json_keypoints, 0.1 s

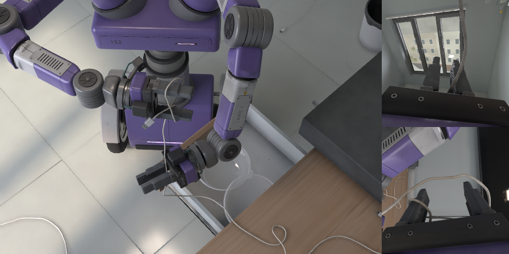R 509 123 449, 14 99 0, -17 3 99, 66. L 624 19 261, 52 -85 0, 82 50 28, 22. Camera 1111 191 1410, -49 -5 -87, -6 100 -3
{"right": {"points": [491.8, 3.7, 448.8, 516.1, 121.5, 406.3, 501.5, 123.6, 491.0]}, "left": {"points": [561.1, 121.3, 261.8, 640.9, 29.3, 267.2, 606.2, 8.3, 255.5]}}

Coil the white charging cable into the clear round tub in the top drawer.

{"right": {"points": [492.8, 3.6, 443.7, 499.5, 124.1, 402.6, 518.3, 121.0, 486.5]}, "left": {"points": [561.4, 121.1, 261.7, 641.1, 29.1, 267.1, 606.5, 8.1, 255.4]}}
